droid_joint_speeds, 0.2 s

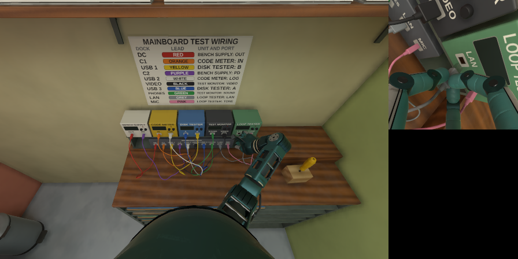R joints 42 33 75 43 -109 13, 589 -251 165, 78 3 -63, 38 -82 43, 5, tips 0 -15 151, 2 1 146, -13 8 152. Torso joints 774. Base. Head 0 50. Camera 107 0 814, 64 0 -77, 0 -100 0

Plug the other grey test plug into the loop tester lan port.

[-0.07, -0.02, 0.05, 0.04, 0.08, 0.43, 1.00, 0.000, -0.019, 0.009, 0.028, 0.016, 0.015, -0.020, 0.015, 0.015, 0.000, 0.000, 0.000, 0.00, 0.00, 0.00]
